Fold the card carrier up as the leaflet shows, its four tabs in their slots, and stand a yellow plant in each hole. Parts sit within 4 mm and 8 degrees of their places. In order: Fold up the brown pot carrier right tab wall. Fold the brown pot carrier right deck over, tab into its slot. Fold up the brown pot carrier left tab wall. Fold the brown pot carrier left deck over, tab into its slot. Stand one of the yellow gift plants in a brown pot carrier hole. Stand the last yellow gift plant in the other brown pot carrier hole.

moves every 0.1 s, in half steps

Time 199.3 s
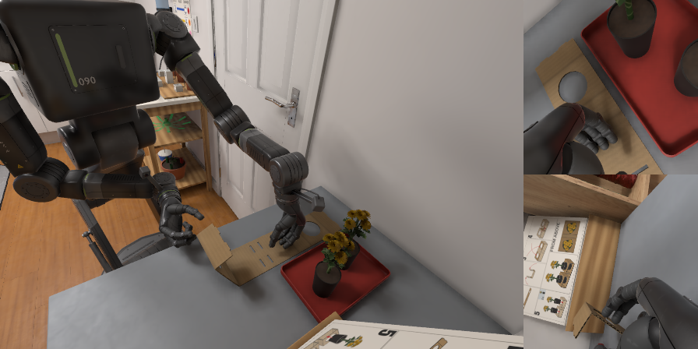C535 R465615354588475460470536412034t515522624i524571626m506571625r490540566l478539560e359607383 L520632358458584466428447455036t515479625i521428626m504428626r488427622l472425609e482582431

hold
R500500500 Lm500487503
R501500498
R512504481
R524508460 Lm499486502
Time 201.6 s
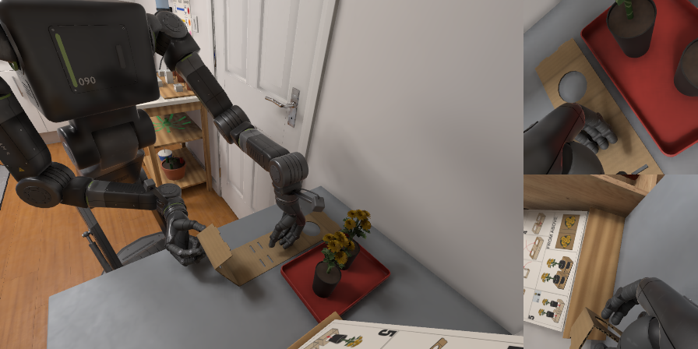C535 R473616343588475460470536412030t515525624i524568625m506569625r490540566l478539560e365607377 L520632358458584466428446455036t515479625i521428625m504428625r488427622l472425609e482582431

Rt500504500i500496500m500496500
Rt500504500i500496500m500496500
Rt500504500m500496500
Rt500504500i500496500m500496500 Lm499486503
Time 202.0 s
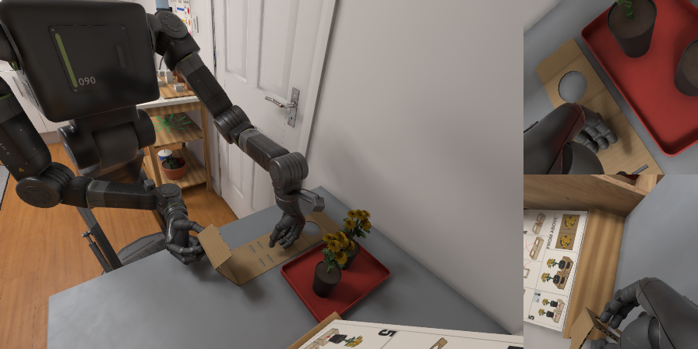C535 R473616343588475460470536412018t515530624i524562625m506564625r490540566l478539560e365607377 L520632358458584466428446455036t515479625i521428625m504428625r488427622l472425609e482582431

Rt500504500i500496500m500496500
Rt499504500i500496500m500496500
Rt499504500i499496500m500496500
Rt500504500i499496500m500496500
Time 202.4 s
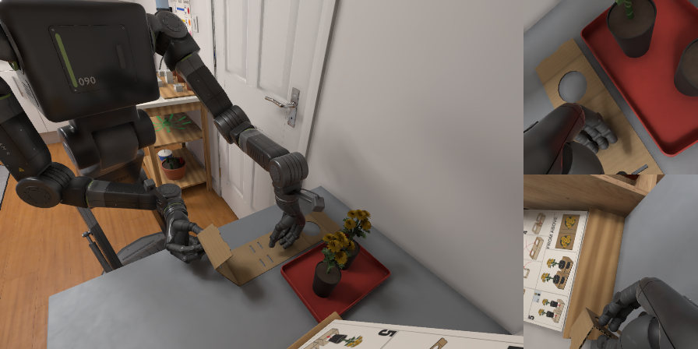C535 R473616343588475460470536412009t515535624i524558625m506559625r490540566l478539560e365607377 L520632358458584466428446455036t515479625i521428625m504428625r488427622l472425609e482582431

Ri500499500m500496500
Rt500499500i500501500m500495500
Rt500504499i500498500m500499500
Rt501515495i499493498m500495497r500500498l500500498
Rt503525491i498488496m499492495r500500497l501500497
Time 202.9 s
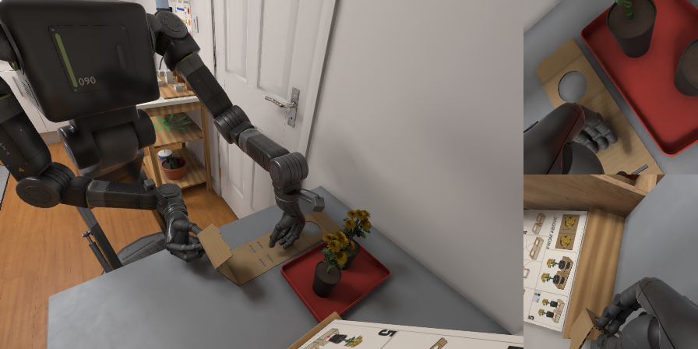C535 R473616343588475460470536412005t515537624i524556626m506556625r490540565l478539559e365607377 L520632358458584466428446455036t515479625i521428625m504428625r488427622l472425609e482582431

Rt503527489i497487495m499489494
Rt503525489r500500497l501501497
Ri497487494r500500497
Rl500500498
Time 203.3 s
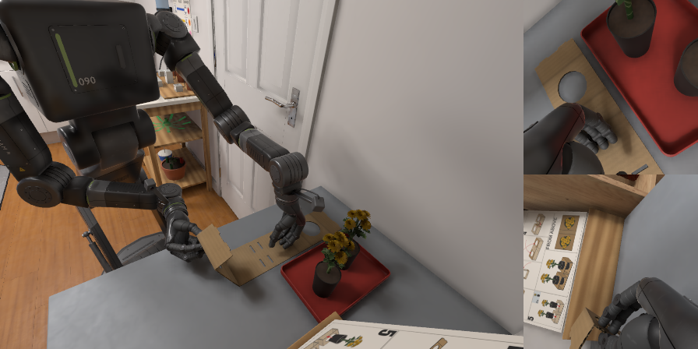C535 R473616343588475459469536412003t515538624i524556625m505556625r490540561l479540555e366607378 L520632358458584466428446455036t515479625i521428625m504428625r488427622l472425609e482582431

Ri497486494r500500497l500500498
hold
R502498501493498508500r500500497l500501498
R504496501486498520500
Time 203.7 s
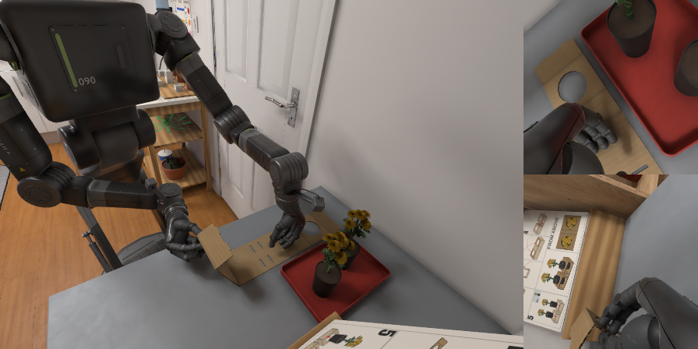C535 R473616343588477459468533411003t515538624i524556625m505556625r491540559l479540553e366607378 L520632358458584466428446455036t515479625i521428625m504428625r488427622l472425609e482582431

R507494503484498526500e498500493
R507496505485498522500r499501499l500501498
R507496505486498520500
R507498503486498520500
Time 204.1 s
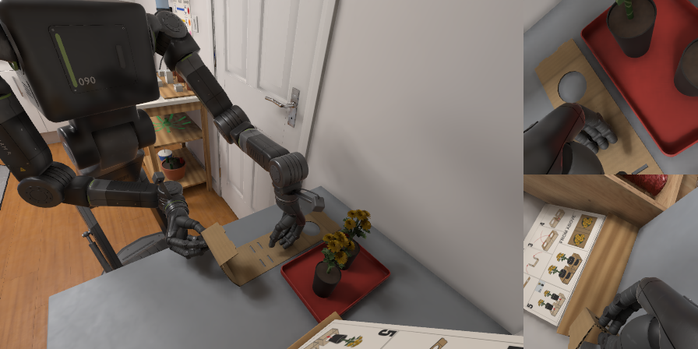C535 R474615344591487461463518409003t516538624i524556626m505555624r490541557l478542551e366607378 L520632358458584466428446455036t515479625i521428625m504428625r488427622l472425609e482582431

R510498506485498522500t501524490r500501499e504500489 Lm500485503
R514496509483498528500e509498476
R517498511480496531500e512498479
R519498512479496533500r500502499e513496482
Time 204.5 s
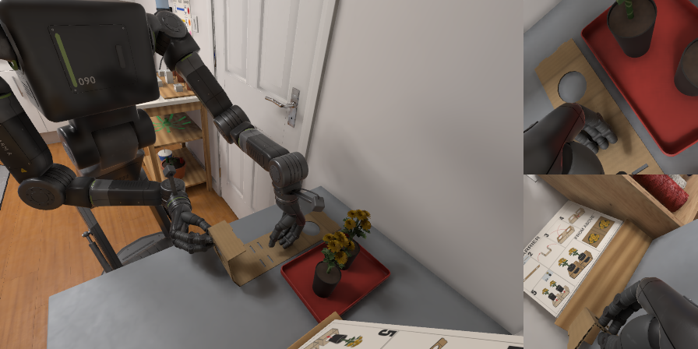C535 R477614345592497461462503408003t516538624i524557626m505555624r490541556l478542551e368607375 L520632358458584466428446455036t515479625i521428625m504427625r488427622l472425609e482581431

R519500512479498533500e515496478
R519500512481498533500e516498480 Lm499486503
R519502512481498533500e514498491
R517504511481496531500e513496488
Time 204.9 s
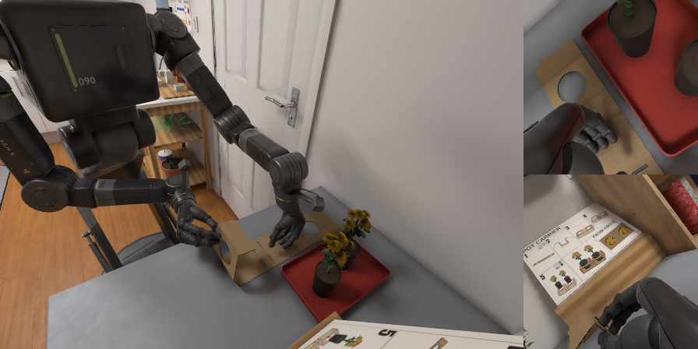C535 R481614348591514460464479409002t516538624i524557626m505555624r490543556l478542551e372606373 L520632358458584466428446455036t515479625i521428625m504427625r488427622l472425609e482582431

R517506511482498530500e517494479
R515506510482498530500e522494472
R517506511482498530500e522492472
R517506511482496530500e521492480
